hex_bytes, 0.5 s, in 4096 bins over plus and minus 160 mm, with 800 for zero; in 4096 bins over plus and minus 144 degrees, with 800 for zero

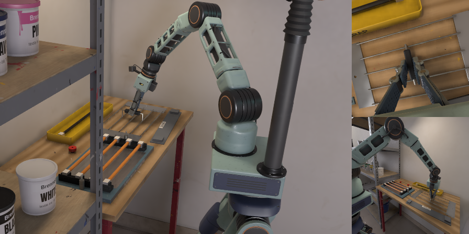R -131 763 1820, -31 95 9, 29 0 96, 16. Base. Camera 795, 3 39 92, 100 -7 0

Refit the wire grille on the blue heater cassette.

84D7FF71D800800800FFF800800800
